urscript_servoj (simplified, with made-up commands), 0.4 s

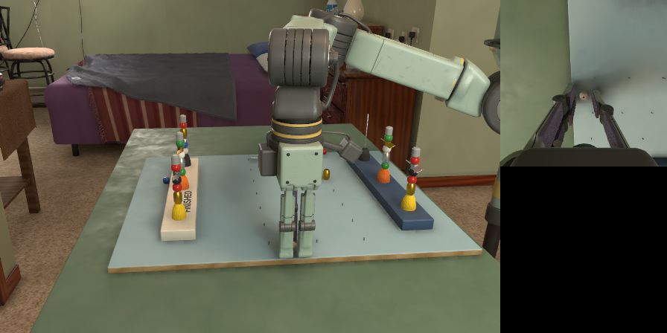R joints 24 107 -87 100 -73 90 -104, 671 236 31, 0 0 -100, 1 -100 0, 27. Torso joints 600. Base. Camera 774 783 355, -7 -93 -37, -100 8 0
servoj([0.4132, 1.8619, -1.5122, 1.7398, -1.2699, 1.5780, -1.8139])
rq_move(197)
set_torso([0.600])
set_base([0.000, 0.000, 0.0000])

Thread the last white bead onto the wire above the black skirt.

rq_move(237)
